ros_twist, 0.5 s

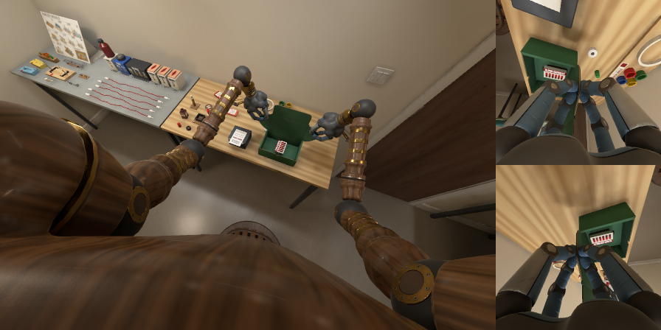R 744 -194 190, 19 37 -91, -34 89 29, 7, tips 0 -14 178, 11 0 179, 2 13 178, -11 0 178. L 785 112 191, 9 -40 -91, 56 78 -29, 8, tips 0 13 178, 11 -1 178, 1 -15 177, -10 0 178. Base. Camera 100 16 943, 42 12 -90, 27 -96 0

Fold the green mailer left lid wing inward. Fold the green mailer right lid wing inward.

right_twist: {linear: {x: -0.032, y: 0.019, z: 0.000}, angular: {x: 0.00, y: 0.01, z: -0.68}}
right_gripper: {position: 0.000}
right_thumb: {thumb_x: 0.000, thumb_y: 0.000, thumb_z: 0.000}
right_index: {index_x: 0.000, index_y: 0.000, index_z: 0.000}
right_middle: {middle_x: -0.003, middle_y: 0.001, middle_z: 0.001}
right_ring: {ring_x: 0.001, ring_y: 0.002, ring_z: -0.001}
left_twist: {linear: {x: -0.036, y: -0.009, z: -0.001}, angular: {x: 0.00, y: 0.01, z: 0.68}}
left_gripper: {position: 0.000}
left_thumb: {thumb_x: 0.000, thumb_y: 0.000, thumb_z: 0.000}
left_index: {index_x: 0.000, index_y: 0.000, index_z: 0.000}
left_middle: {middle_x: -0.005, middle_y: -0.002, middle_z: 0.000}
left_ring: {ring_x: -0.001, ring_y: -0.002, ring_z: 0.000}
cmd_vel: {linear: {x: 0.000, y: 0.000}, angular: {z: 0.000}}
